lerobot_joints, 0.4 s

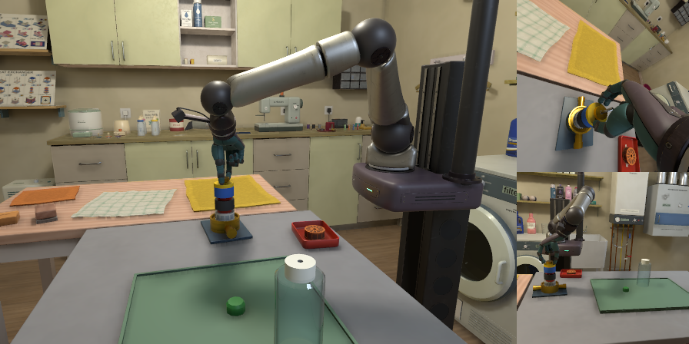R joints -51 52 -54 78 5 78 105, 560 67 975, 0 1 -100, -19 -98 -1, 38, tips 14 21 124, 23 73 125, 6 75 125, -10 41 62, -22 40 56. Torso joints 664. Base. Camera 549 941 1187, -9 -97 -22, -100 10 0
{"j1.pos": -50.6, "j2.pos": 51.6, "j3.pos": -53.8, "j4.pos": 78.0, "j5.pos": 4.6, "j6.pos": 77.6, "j7.pos": 105.3, "grip.pos": 40, "thumb_x.pos": 14.3, "thumb_y.pos": 21.1, "thumb_z.pos": 124.4, "index_x.pos": 23.3, "index_y.pos": 72.8, "index_z.pos": 125.3, "middle_x.pos": 6.4, "middle_y.pos": 75.3, "middle_z.pos": 125.3, "ring_x.pos": -9.9, "ring_y.pos": 40.8, "ring_z.pos": 62.2, "little_x.pos": -21.6, "little_y.pos": 39.5, "little_z.pos": 56.4, "t1.pos": 664.3, "forward.pos": 0.0, "left.pos": 0.0, "turn_left.pos": 0.0}

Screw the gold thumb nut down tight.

{"j1.pos": -54.2, "j2.pos": 32.1, "j3.pos": -47.4, "j4.pos": 103.8, "j5.pos": -13.0, "j6.pos": 31.5, "j7.pos": 66.0, "grip.pos": 38, "thumb_x.pos": 14.3, "thumb_y.pos": 20.9, "thumb_z.pos": 124.4, "index_x.pos": 23.4, "index_y.pos": 72.5, "index_z.pos": 125.3, "middle_x.pos": 6.5, "middle_y.pos": 72.3, "middle_z.pos": 125.3, "ring_x.pos": -9.9, "ring_y.pos": 41.0, "ring_z.pos": 65.7, "little_x.pos": -21.9, "little_y.pos": 40.2, "little_z.pos": 57.5, "t1.pos": 664.3, "forward.pos": -0.1, "left.pos": -0.1, "turn_left.pos": 0.0}
